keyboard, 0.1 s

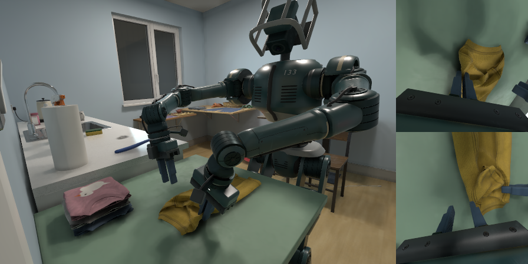R -104 277 558, 17 97 -17, 68 -24 -70, 36. L 1 321 441, -26 92 28, -65 -38 66, 5. Base. Camera 1182, -1 23 97, 100 5 0

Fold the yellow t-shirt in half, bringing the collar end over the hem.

R> d2 f1 s3 i1 j1 L> s1 i2 j2 x5
